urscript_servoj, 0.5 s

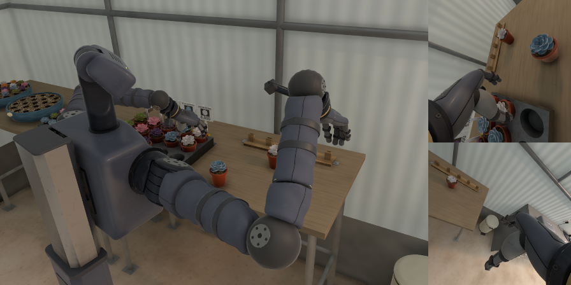R joints 62 100 -18 113 101 -93 20, 364 -450 389, 0 0 -100, 100 0 0, 96, tips 15 -12 123, 21 106 124, 4 106 125, -13 107 122, -28 104 102. L joints 86 59 -88 125 54 -66 33, 509 192 144, 17 22 -96, -82 58 -1, 84, tips 15 3 124, 24 -96 126, 6 -96 126, -10 -40 66, -22 -39 60. Torso joints 648. Base. Camera -381 -840 875, 61 62 -49, 69 -72 -6
servoj([1.0896, 1.7418, -0.3207, 1.9747, 1.7630, -1.6276, 0.3450]) # right
rq_move(0) # right
set_thumb([0.015, -0.012, 0.123]) # right
set_index([0.021, 0.106, 0.124]) # right
set_middle([0.004, 0.106, 0.125]) # right
set_ring([-0.013, 0.107, 0.122]) # right
set_little([-0.028, 0.104, 0.102]) # right
servoj([1.5035, 1.0261, -1.5393, 2.1865, 0.9424, -1.1533, 0.5753]) # left
rq_move(33) # left
set_thumb([0.015, 0.003, 0.124]) # left
set_index([0.024, -0.096, 0.126]) # left
set_middle([0.006, -0.096, 0.126]) # left
set_ring([-0.010, -0.040, 0.066]) # left
set_little([-0.022, -0.039, 0.060]) # left
set_torso([0.648])
set_base([0.000, 0.000, 0.0000])

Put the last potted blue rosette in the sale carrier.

servoj([1.5018, 0.6550, -1.5498, 2.1608, 0.8478, -1.3451, 0.8255]) # left
rq_move(32) # left
set_ring([-0.010, -0.041, 0.066]) # left
set_little([-0.021, -0.039, 0.060]) # left
set_base([0.000, 0.000, 0.0001])
